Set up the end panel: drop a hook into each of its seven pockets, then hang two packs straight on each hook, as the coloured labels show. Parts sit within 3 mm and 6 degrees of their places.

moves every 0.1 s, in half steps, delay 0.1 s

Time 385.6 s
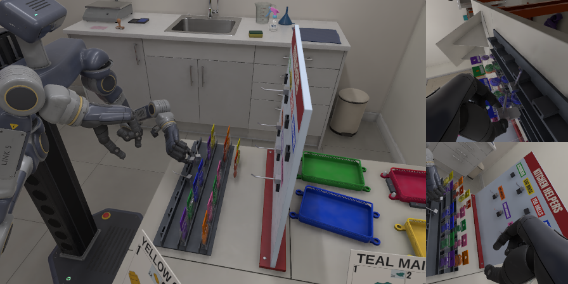C537 R453599377528596495570483569015t515525625i515567626m506543575r490540566l479539559e388617334 L481673456580554475529500596006t515468624i516439625m506456567r490460559l479459554e408686539

L567414523499496498500
L567414523
L567414523499496498500m500499498r499499499l500500499
L567414523
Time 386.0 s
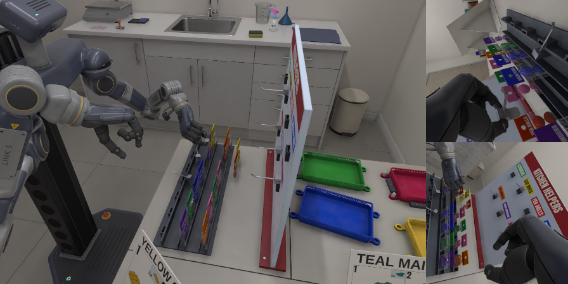C537 R453600377528596495570483569015t515525625i515567626m506543575r490540566l479539559e388617334 L495655461581554477528500596006t516468624i516439625m506456564r490459557l478458552e430672547

L567414523499498498500
L567414523499498498500r500498499
L567414523499496498500e550424502
L567416523
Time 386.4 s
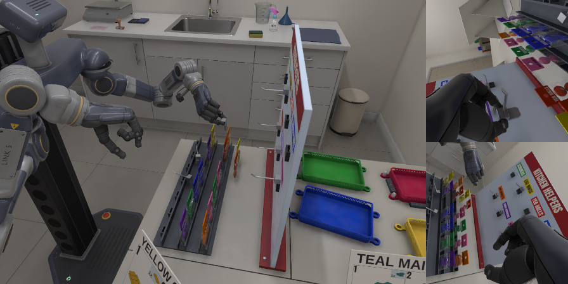C537 R453600377528596494570483569015t515525625i515567626m506543575r490540566l479539559e388617334 L509638465581554478526500597006t516468624i516439625m506455563r490458556l478458551e444656548

L567416523499496498500
L567416523
L565414524
L565414524500496500500
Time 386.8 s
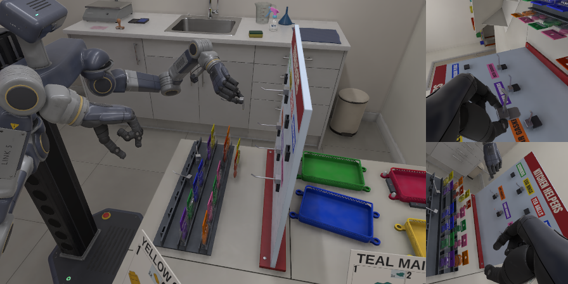C537 R453600377528596494570483569015t515525625i515567626m506543575r490540566l479539559e388617334 L524620470582553480524500597006t516468624i516439625m506455563r490457556l478458551e454640546

L567416523
L567416523501496497500e524414466
L566418521e518408460
L563434516
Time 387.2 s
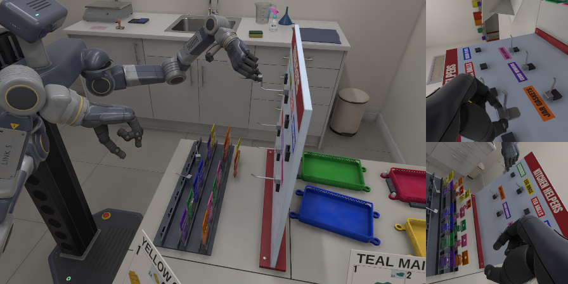C537 R453600377528596494570483569015t515525625i515567626m506543575r490540566l479539559e388617334 L541599475582554481522500598006t516468624i516439625m506455563r490457556l478458551e460621539

L562456508499498498500
L554478501
L541492498500498500500
L526500498
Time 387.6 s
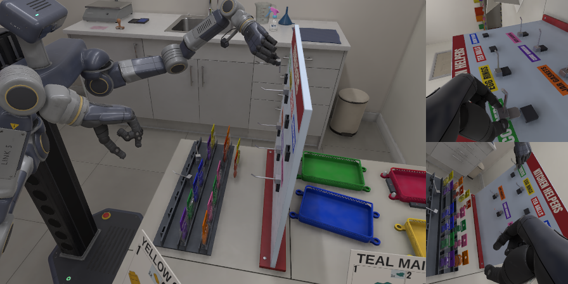C537 R453600377528596494570483569015t515525625i515567626m506543575r490540566l479539559e388617334 L553589477583553482522500598006t516468624i516439625m506455563r490457556l478458551e463606528

hold
hold
hold
hold
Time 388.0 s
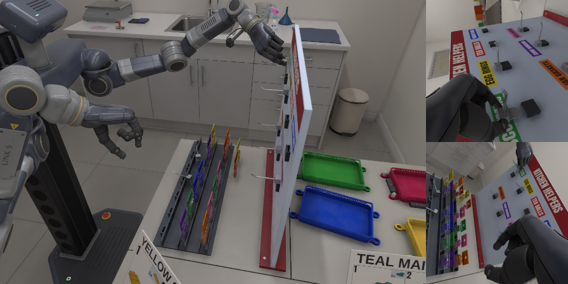C537 R453600377528596495570483569015t515525625i515567626m506543575r490540566l479539559e388617334 L558588476583553482521500598006t516468624i516439625m506455563r490457556l478458551e463602524

hold
L496502502
hold
L496500502t503483494
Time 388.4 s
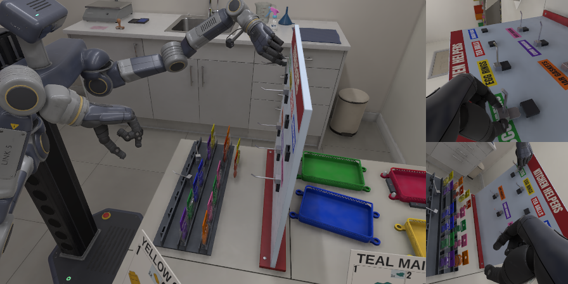C537 R453600377528596495570483569015t515525625i515567626m506543575r490540566l479539559e388617334 L558589476583553482521500598006t516468624i516439625m506455563r490457556l478458551e463603524

hold
hold
L504504498496498500500t502488497i501511497
L510510497493498499500t500497499i500503499
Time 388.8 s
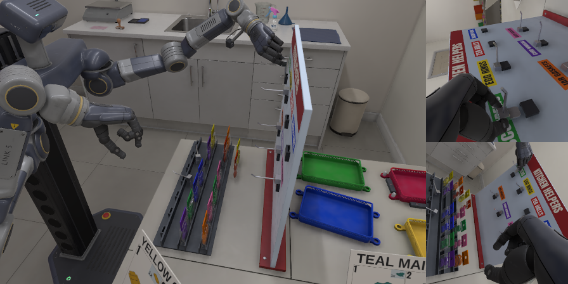C537 R453600377528596495570483569015t515525625i515567626m506543575r490540566l479539559e388617334 L558589476583553482521500598006t517468624i516439625m506455563r490457556l478458551e463603524

L506514499496498500500t499500500i500501500
L500516500
L498518501500500504500
L499520503502500508500
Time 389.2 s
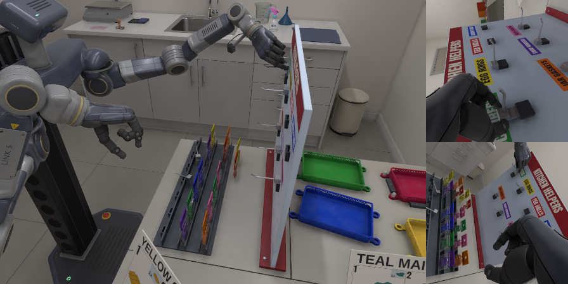C537 R453600377528596495570483569015t515525625i515567626m506543575r490540566l479539559e388617334 L560592476583553482519503598008t516470624i516438626m506455563r490457556l478458551e464606525

L500518500502500508500
L500516500501500506500t500497499
L498508501502500504500
L496502502501500502500i501503499
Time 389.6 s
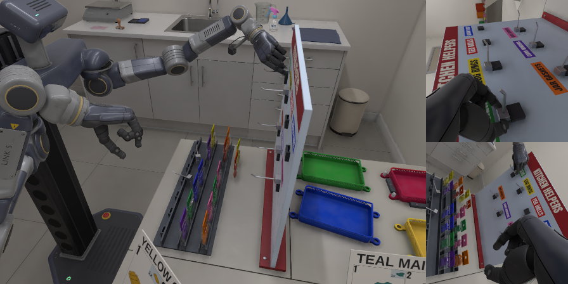C537 R453600377528596495570483569015t515525625i515567626m506543575r490540566l479539559e388617334 L560597476580558482519504598008t516470624i516438626m506455563r490457556l478458551e464606523

Lt501497500
Lt501496500
Lt501501500i500498499
Lt500504499i499495499m500501505r500501502l500500502
